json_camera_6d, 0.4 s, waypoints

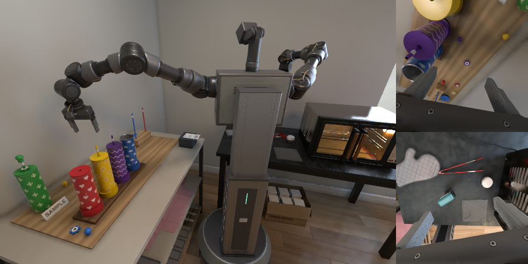R 676 -319 1494, 0 90 43, 100 1 -2, 110. L -536 -12 878, -1 78 63, -100 1 -3, 87. Base. Camera 1532, 0 -90 -43
{"right": {"position": [0.676, -0.319, 1.494], "rotation": [0.027, -0.426, 0.904, 1.000, 0.011, -0.025], "gripper": 0.110}, "left": {"position": [-0.536, -0.012, 0.878], "rotation": [0.031, 0.631, -0.775, -0.999, 0.012, -0.030], "gripper": 0.087}, "base": [0.000, 0.000, 0.000]}

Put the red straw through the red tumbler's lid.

{"right": {"position": [0.676, -0.319, 1.494], "rotation": [0.027, -0.426, 0.904, 1.000, 0.012, -0.025], "gripper": 0.110}, "left": {"position": [-0.524, -0.033, 0.930], "rotation": [-0.105, 0.599, -0.794, -0.995, -0.065, 0.082], "gripper": 0.050}, "base": [0.000, 0.000, 0.000]}
